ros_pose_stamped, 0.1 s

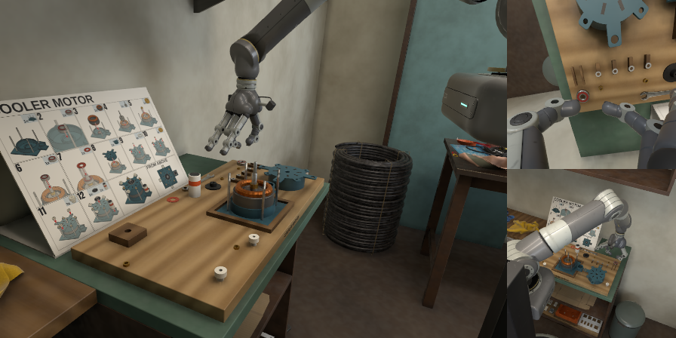R 637 -310 97, -1 1 -100, 32 95 1, 33, tips 0 -29 158, 30 124 157, 0 27 161, -30 123 159. Camera 305 635 379, 28 -90 -34, -95 -32 6
pose: {position: {x: 0.6373, y: -0.3104, z: 0.0973}, orientation: {x: -0.165, y: -0.986, z: -0.005, w: 0.004}}
gripper: {position: 0.0327}
thumb: {thumb_x: 0.0000, thumb_y: -0.0293, thumb_z: 0.1579}
index: {index_x: 0.0303, index_y: 0.1244, index_z: 0.1569}
middle: {middle_x: 0.0000, middle_y: 0.0267, middle_z: 0.1606}
ring: {ring_x: -0.0303, ring_y: 0.1228, ring_z: 0.1587}

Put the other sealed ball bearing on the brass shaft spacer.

pose: {position: {x: 0.6469, y: -0.3301, z: 0.0761}, orientation: {x: -0.171, y: -0.985, z: -0.001, w: 0.000}}
gripper: {position: 0.0321}
thumb: {thumb_x: 0.0000, thumb_y: -0.0291, thumb_z: 0.1582}
index: {index_x: 0.0303, index_y: 0.1242, index_z: 0.1572}
middle: {middle_x: 0.0000, middle_y: 0.0268, middle_z: 0.1605}
ring: {ring_x: -0.0303, ring_y: 0.1252, ring_z: 0.1567}
